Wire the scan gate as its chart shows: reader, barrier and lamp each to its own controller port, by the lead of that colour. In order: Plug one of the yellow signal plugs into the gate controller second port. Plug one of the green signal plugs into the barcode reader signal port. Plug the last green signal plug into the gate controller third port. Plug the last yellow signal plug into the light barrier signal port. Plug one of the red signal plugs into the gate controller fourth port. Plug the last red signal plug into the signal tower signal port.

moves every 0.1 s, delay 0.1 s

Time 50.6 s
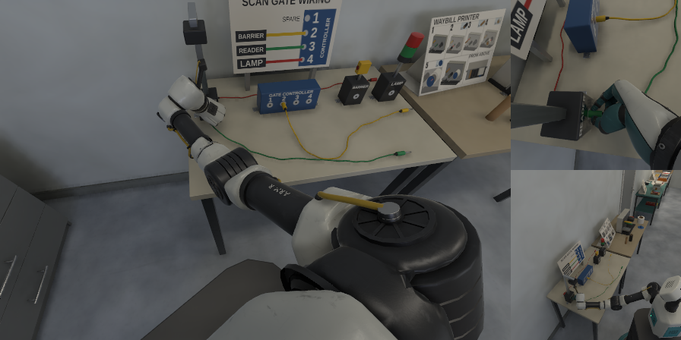C554 R464640416464570562589546501000t508535623i516556626m507545563r490543556l478542551e493597315 E460552

R498498500
R499498498
R500498496
R500498495
R500498495
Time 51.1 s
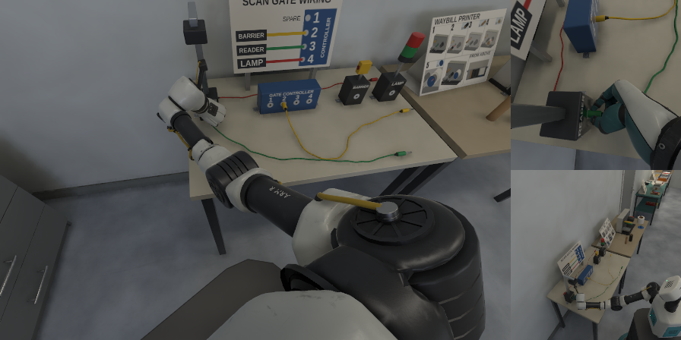C554 R464640414464569562589546501001t509535623i517556626m507545563r490543556l478542551e495599313 E460552

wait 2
Rt506526490i504473487
Rt502509498i501490497
Rt500499500i500501500
Rt500497500i499503500
Rt500496499i499505499
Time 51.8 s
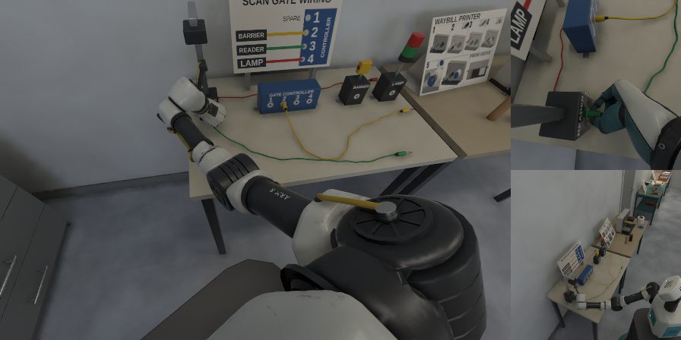C554 R464640414463569562589546501004t509533624i517558626m507545563r490543556l478542551e495600312 E460552

Rt503491500i499511499m500499505r500499502l501498502
Rt504493501i498511499m500500505r500498506l501497503
Rt504497501i499506500m500500505r500498506l500498505
Ri499501500m500500502r500499503
Rt502501500i500498500m500498505r500500502
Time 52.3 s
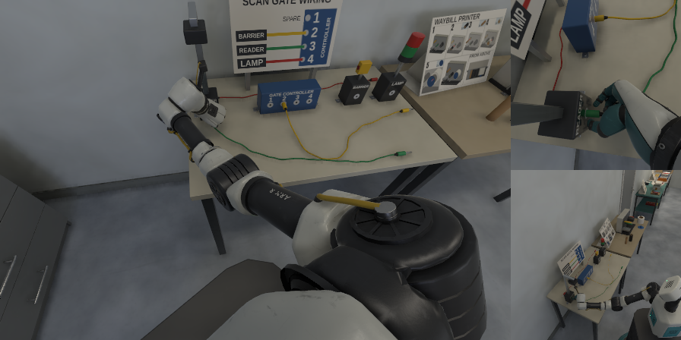C554 R464640414463569562589546501017t513525624i515570625m507545569r490541562l479539555e495600312 E460552

R501497500r500500502l500500502
Ri500499500
Rm500500502r500500502l501500502
Rr500500502
R500497498l500500502
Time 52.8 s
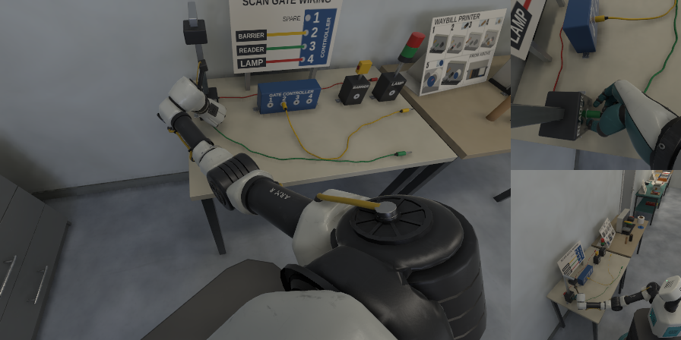C554 R465640414463569562589546501015t515526624i515568625m507543574r490540565l479539558e495600312 E460552

R501493496l500500501
R502489493
R504485488500498499500
R506483484500497497500
R510483483499494494500
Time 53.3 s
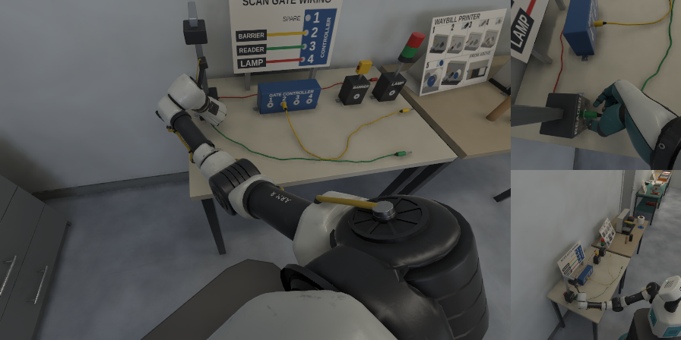C554 R466635410463570561590544503015t515526624i515568625m507543574r490541566l479539559e496604309 E460552

R513485484498492491500
R517489485498489488500
R519491485498487486500
R521493484498487485500
R523493483497487485500
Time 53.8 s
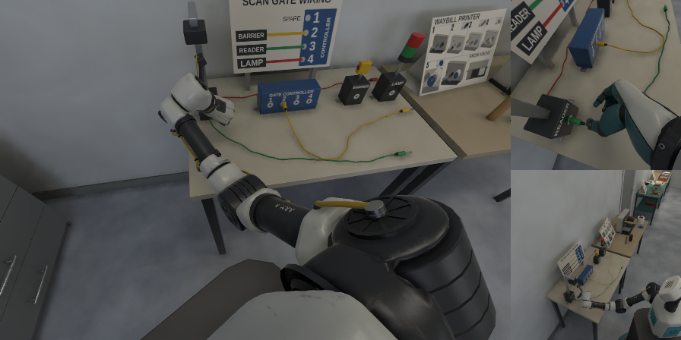C554 R475630403468579552595526520015t515526624i515568625m507543574r490541566l479539559e501611305 E460552

R526493481497486485500
R531493478497486485500
R536494475498486485500
R540495471498486485500
R544496468497486485500
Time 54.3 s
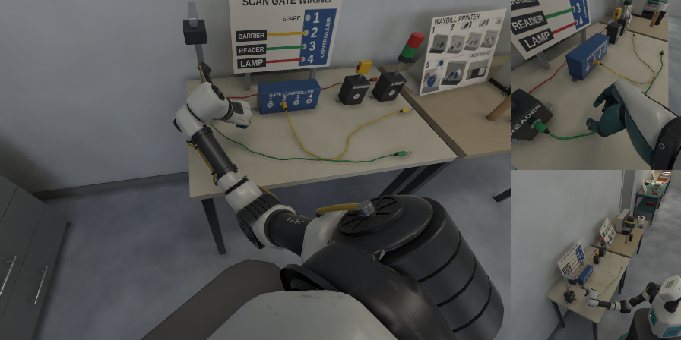C554 R492628391478588541590503543015t515526624i515568625m507543574r490541566l479539559e514621297 E460552

R545497467497487485500
R547498467498488486500
R548500465498488486500
R548501465497488487500
R547503465497489488500
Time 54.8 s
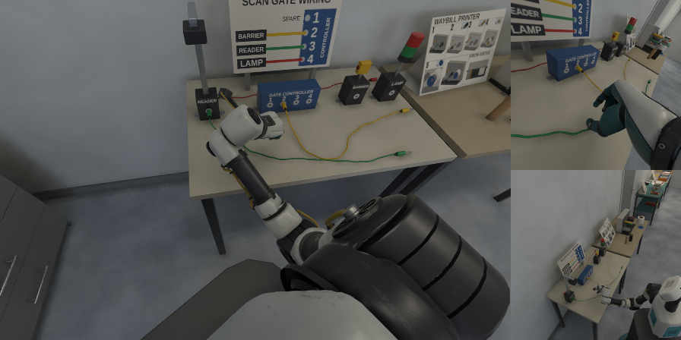C554 R516629374492594534577484562015t515526624i515568625m507543574r490541566l479539559e540629286 E460552

R543504469498490489500
R536504473499492491500
R526502480499494493500
R517501487499496495500
R507500494
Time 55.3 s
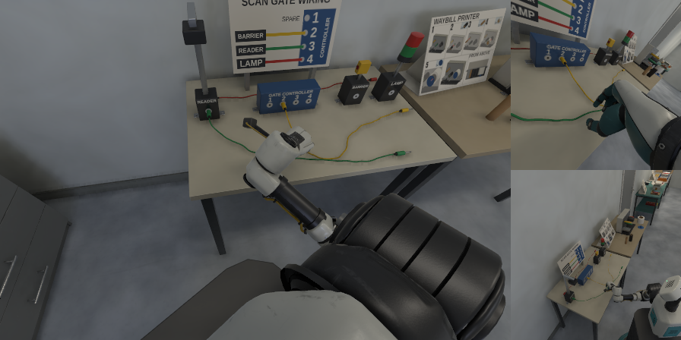C554 R533631363501595531565476572015t515526624i515568625m507543574r490541566l479539559e568624278 E460552

hold
hold
hold
hold
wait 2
R498499500
